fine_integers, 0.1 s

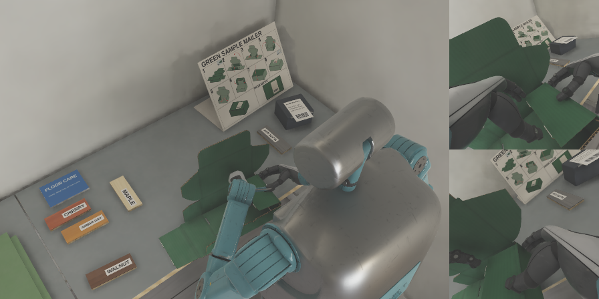R 405 -122 896, 29 89 -34, 81 -42 -41, 72, tips 16 3 124, 21 90 126, 5 90 125. L 390 -19 941, -3 -28 -96, -96 27 -4, 72, tips 15 -3 125, 21 -90 125, 4 -91 125. Base. Camera -261 593 2181, 51 -41 -75, -62 -79 1
40457,-12181,89566,-18832,-7968,-9385,7217,1589,295,12428,2109,9044,12570,454,8981,12511,39042,-1939,94139,17640,-23358,3042,7211,1544,-335,12487,2090,-9040,12532,413,-9051,12480,0,0,0

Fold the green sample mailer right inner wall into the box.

40449,-12183,89220,-18864,-7956,-9377,7118,1087,460,12360,2116,9067,12568,455,9003,12513,39108,-2220,94095,17750,-23086,3242,7231,1557,-308,12483,2084,-9064,12530,414,-9121,12527,12,0,-1
